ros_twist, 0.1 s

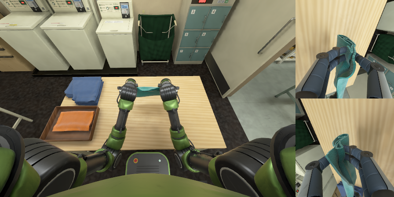R 574 -110 1003, 37 0 -93, -92 9 -37, 5, tips 0 -22 144, 12 1 145, -12 -1 145. L 577 102 1002, 38 0 -93, 92 9 38, 6, tips 0 22 144, 12 -2 145, -12 -1 146. Base. Head 0 57. Camera 122 0 1619, 53 0 -85, 0 -100 0

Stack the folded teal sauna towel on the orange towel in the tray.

right_twist: {linear: {x: 0.001, y: -0.011, z: -0.002}, angular: {x: 0.00, y: 0.00, z: 0.00}}
right_gripper: {position: 0.000}
right_thumb: {thumb_x: 0.000, thumb_y: 0.000, thumb_z: 0.000}
right_index: {index_x: 0.000, index_y: 0.000, index_z: 0.000}
right_middle: {middle_x: 0.000, middle_y: 0.000, middle_z: 0.000}
left_twist: {linear: {x: 0.001, y: -0.011, z: 0.000}, angular: {x: 0.00, y: 0.00, z: 0.00}}
left_gripper: {position: 0.000}
left_thumb: {thumb_x: 0.000, thumb_y: 0.000, thumb_z: 0.000}
left_index: {index_x: 0.000, index_y: 0.000, index_z: 0.000}
left_middle: {middle_x: 0.000, middle_y: 0.000, middle_z: 0.000}
cmd_vel: {linear: {x: -0.005, y: 0.043}, angular: {z: 0.00}}
head: {pan: 0.00, tilt: 0.00}
